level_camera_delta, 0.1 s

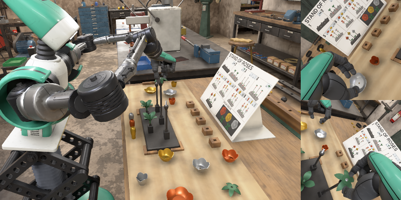R 34 346 909, 0 100 6, 68 -5 73, 12, tips 15 26 124, 15 64 125, 7 43 69, -10 41 61, -21 40 55. L 33 433 1227, 0 100 0, -95 0 30, 25, tips 15 -27 124, 24 -67 125, 6 -67 125, -10 -40 66, -22 -39 59. Base. Camera 598, -2 44 90, 100 4 0

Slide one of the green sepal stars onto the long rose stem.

R499503500500500500488t500506499i500496499m500500501r500500500l500500500 L500500500500500500499t500500500i500500500m500500500r500500500l500500499 B500500500
